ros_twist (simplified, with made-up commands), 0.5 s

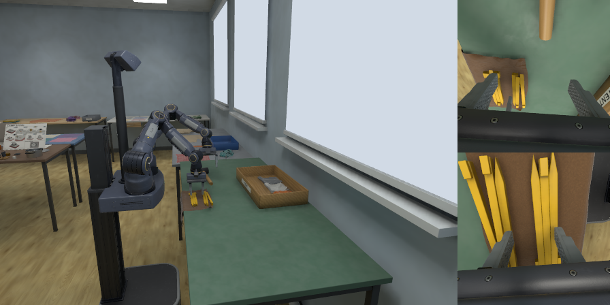R 368 -43 46, 0 0 -100, -100 -1 0, 57. L 464 170 141, 0 -39 -92, 100 1 -1, 100. Base. Camera 260 -1587 688, 19 95 -25, 98 -19 0

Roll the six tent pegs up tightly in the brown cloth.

right_twist: {linear: {x: 0.078, y: -0.010, z: 0.005}, angular: {x: 0.00, y: -0.01, z: 0.00}}
right_gripper: {position: 0.057}
left_twist: {linear: {x: 0.000, y: 0.000, z: 0.000}, angular: {x: 0.00, y: 0.00, z: 0.00}}
left_gripper: {position: 0.100}
cmd_vel: {linear: {x: 0.000, y: 0.000}, angular: {z: 0.000}}
